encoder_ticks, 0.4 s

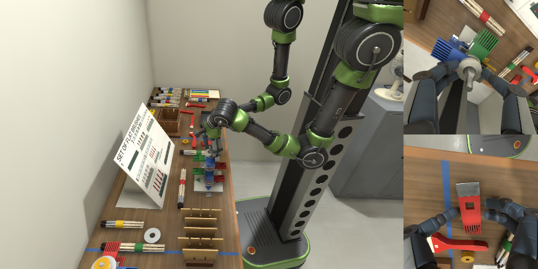R joints -12 -18 104 -39 -95 -77, 329 -240 9, 0 0 -100, 3 100 0, 42, tips 0 -30 129, 12 30 131, -12 29 131. L joints -20 -2 120 31 -91 135, 427 38 191, 0 0 -100, 29 -96 0, 37, tips 0 26 145, 12 -28 146, -12 -28 146. Torso joints 723. Base. Camera 641 749 808, -19 -79 -59, -98 21 4
1915,1838,3230,1605,969,1172,42,0,-30,129,12,30,131,-12,29,131,1825,2026,3409,2401,1010,3580,37,0,26,145,12,-28,146,-12,-28,146,723,0,0,2048

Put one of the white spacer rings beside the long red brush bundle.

1915,1838,3230,1605,968,1172,44,0,-31,130,12,30,130,-12,29,130,1826,2032,3422,2402,994,3589,22,0,11,140,12,-13,142,-12,-15,143,723,0,0,2048
